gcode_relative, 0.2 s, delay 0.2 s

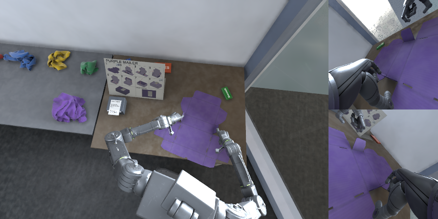R 501 -146 97, 10 6 -99, 85 51 11, 31, tips 13 9 91, 13 69 91, 5 37 63, -8 34 56, -18 33 50. L 502 144 96, 9 -5 -99, -86 51 -11, 31, tips 13 -9 91, 13 -69 91, 5 -37 62, -8 -34 56, -18 -33 50. Base. Camera 106 72 1374, 32 14 -94, 37 -93 -1

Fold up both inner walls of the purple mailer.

T1 G91 G1 X-5.6 Y-40.6 Z-18.4 A0.1 B0.1 C-2.0 S31.4
T2 G91 G1 X-6.6 Y40.3 Z-18.5 A-0.1 B-0.1 C1.4 S31.4
